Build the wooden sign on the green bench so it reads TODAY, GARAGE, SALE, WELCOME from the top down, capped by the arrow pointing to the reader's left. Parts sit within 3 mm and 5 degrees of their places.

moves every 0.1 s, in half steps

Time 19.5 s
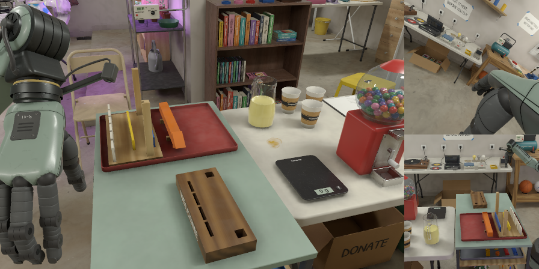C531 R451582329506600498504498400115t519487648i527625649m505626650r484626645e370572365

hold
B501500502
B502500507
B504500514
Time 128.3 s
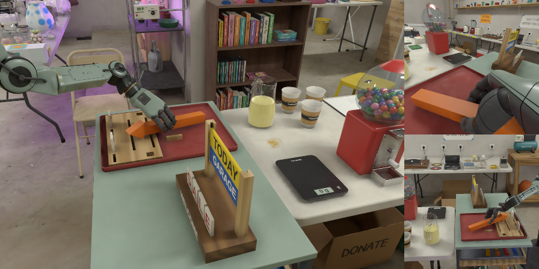C531 R467645512539587531564499423030t521529649i528579650m505578650r484578646e370574451

hold
Rt500526493
hold
R500500500t500519495i499489497m500495498
Rt500507498i500496499m500498499r500499500
R500498500t500499500i500501500m500501500r500501500
hold
Ri500501500m500501500r500501500
Rt501500500i500501500m500501500r500501500
R500498500t500498500i500503500m500503500r500503500
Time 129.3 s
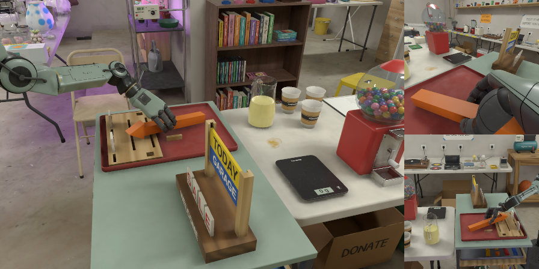C531 R467645512539587532564499424035t520527649i527581650m505580650r484579646e370574451

R500496500t500494500i500508500m500508500r500509500
R500496500t499491500i500510500m500511500r500512500
R498492500t499490500i500511500m500512500r500512500
R498486500t499490500i500511500m500511500r500512500
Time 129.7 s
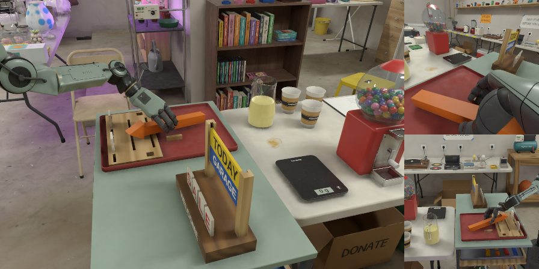C531 R467644512539587532565499424054t520518649i527591650m505591650r484591646e370574451

R500480498t500493500i500508500m500508500r500509500
R500472498t500497500
R502456500498496498500
R500442502493490497500
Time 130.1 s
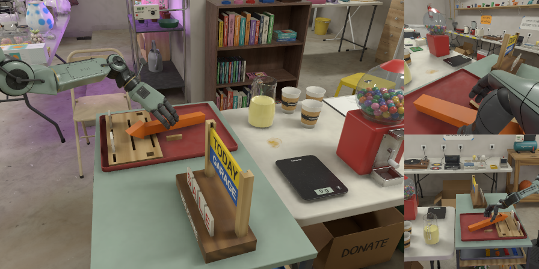C531 R467637512539587531565498424068t519512649i528599650m505599650r484600646e368576449

R500444500491480494500
R500456500488470488500
R500474500478452482500
R500492500471438477500
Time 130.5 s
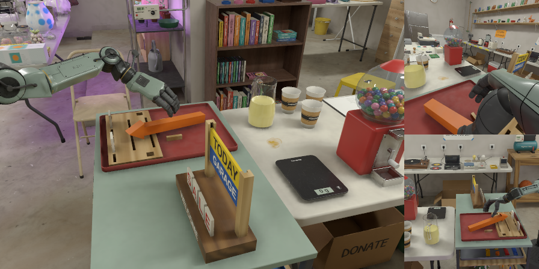C531 R467627512538587531581484444068t519512649i528599650m505599650r484600646e363580443

R500502500471434477500
R500502500473436476500
R500500498478444478500
R500500498483454483500
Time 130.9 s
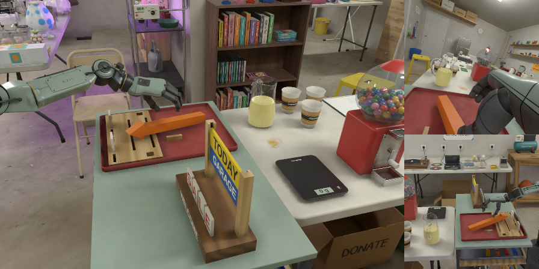C531 R467627512539587530592462491068t519512649i527599650m505599650r484600646e357584432

R498500500483458485500
R498502500483462487500
R500502500488468488500
R500500500490472490500
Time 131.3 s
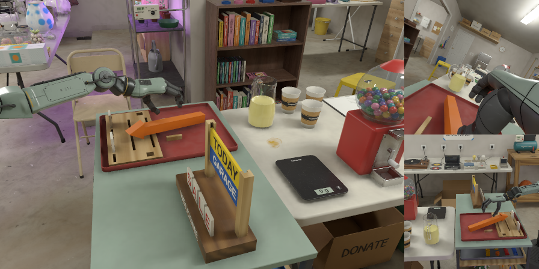C531 R467627512539587530586454523068t519512649i528599650m505599650r484600646e356585427

R500500500490474492500
R500500500490474492500
R500500500490474492500
R502500500488476492500
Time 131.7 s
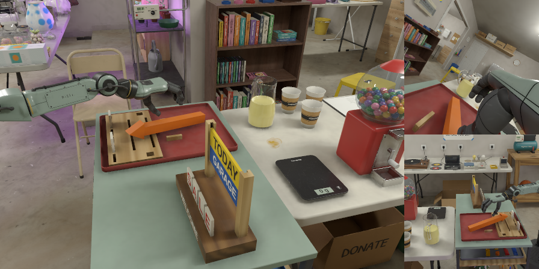C531 R467627512538587531577451540068t519512649i528599650m505599650r484600646e356586425

R502500500488476492500
R500500498490476492500
R500500500490476492500
R500500500488474492500
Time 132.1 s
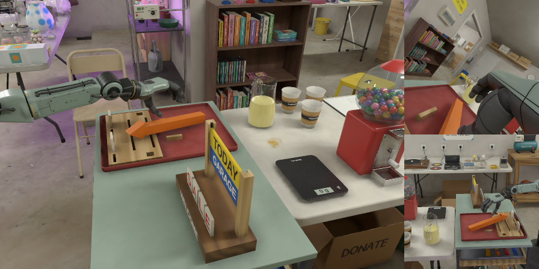C531 R467627512539587531565451558068t519512649i528599650m505599650r484600646e358585425

R500500500488474490500
R500500500488472490500
R500500500486468490500
R500500500486466488500
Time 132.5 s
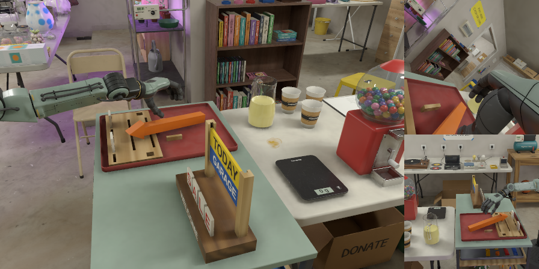C531 R467627512539587531544453577068t519512649i528599650m505599650r484600646e362584425

R500500500485464486500
R500500500481456485500
R502500500476448482500
R502500500472442481500
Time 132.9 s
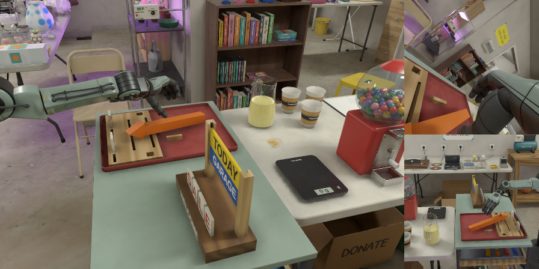C531 R467627512539586531510462592068t519512649i527599650m505599650r484600646e369582427

R500500500470434479500
R500500498469430477500
R502500498467430477500
R500508500472444481500
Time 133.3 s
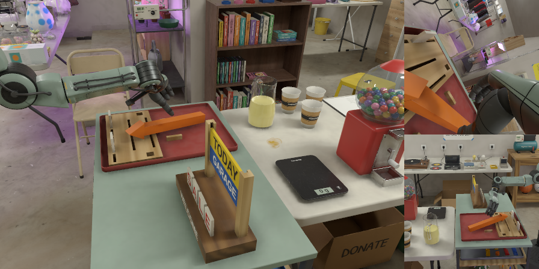C531 R467627512539586532457487589068t519512649i527599650m505599650r484600646e384574432

R498522502482466489500
R496532501489482494500
R498532500493488495500
R498524500495492497500
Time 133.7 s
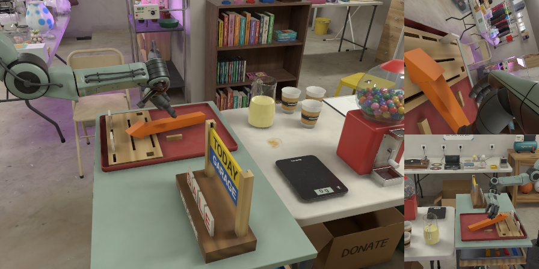C531 R467632512540586531441498581068t519512649i527599650m505599650r484600646e389570436

R500512500
hold
hold
hold
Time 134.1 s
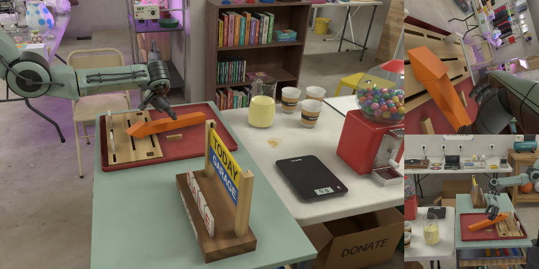C531 R467635512540587531439500579068t519512649i527599650m505599650r484600646e390570436

R500522502t500505500i500497500m500496500r500496500
R500546502498500500500t500506500i500495500m500495500r500495500
R500552500t500506500m500495500r500495500
R500544500t500504500i500495500m500495500r500495500
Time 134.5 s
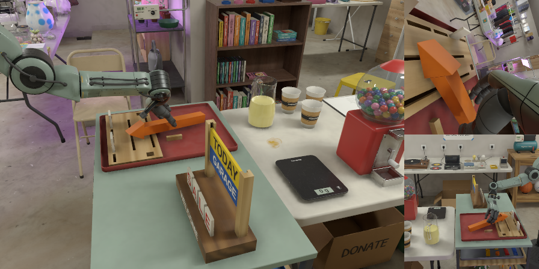C531 R467644512539587530439500579057t519518649i527595650m505594650r484595646e392568438

R498524500t500504500i500494500m500495500r500495500
R498506500t500504500i500494500m500495500r500494500
Rt500504500i500494500m500495500r500494500
Rt500504500i500494500m500495500r500494499
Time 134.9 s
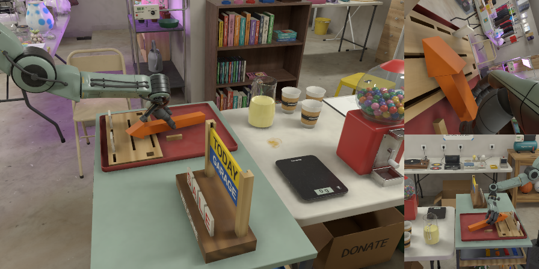C531 R467646512539587530439500579046t520523649i527587650m505588650r484588646e393567438

Rt500504500i500494500m500495500r500494499
Rt500505500i500493500m500495500r500494500
Rt500505500i500493500m500495500
Rt500505500i500498500m500495500r500495500
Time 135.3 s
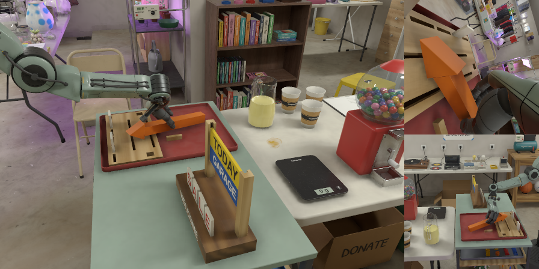C531 R467646512539587530439500579034t520527649i527580651m505581650r484581646e393567438

Rt500501500m500495500r500495500
Rt500502499i500497499m500499499r500494500
Rt501511498i500491498m500498499r500495500
Rt501521495i499487497m501495498
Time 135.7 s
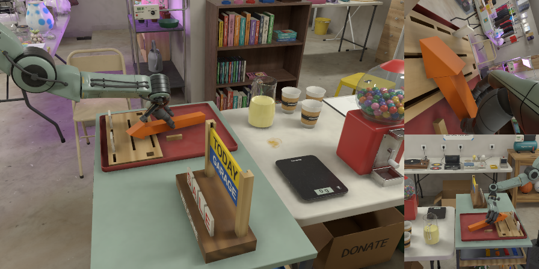C531 R467646512539587530439500579032t520528649i528579650m505580650r484574645e393567438

Rt502528492i499484495m501493497
Rr500496499
R500496500i500483495m500492497
R500490500m500492498
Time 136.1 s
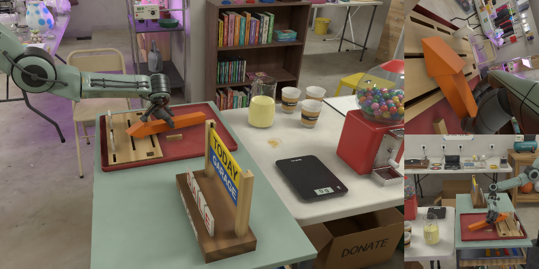C531 R467646512539587530439500579030t520530649i527579650m505579649r483574646e393567438

R500480500r501496499
R500472500
R500468500
R500470500
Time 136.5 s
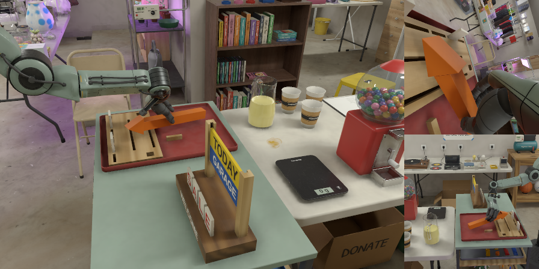C531 R467640512540587530439500579030t520530649i528579650m505579650r484574646e391569437

R500480500
R500492500
hold
Rr500495498
hold
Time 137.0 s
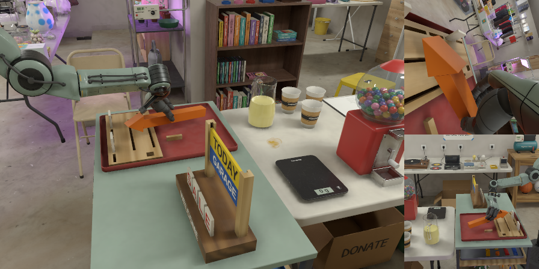C531 R467638512539587530439500579030t520530649i528579650m505579650r484574646e391569437

hold
R506478487502506498500
R513456471502514498500
R522444451502524498500
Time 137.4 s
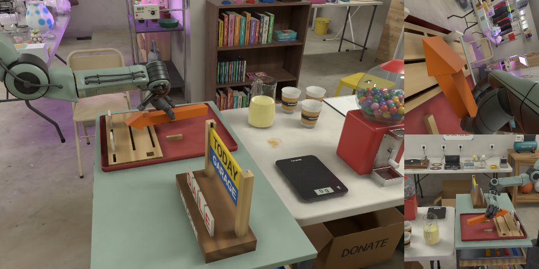C531 R468633509542586528443500582030t521530649i528579650m505579650r484573646e388571434

R529440438502532498500
R533438433502536498500
R535438435501536496500
R537438434499536496500
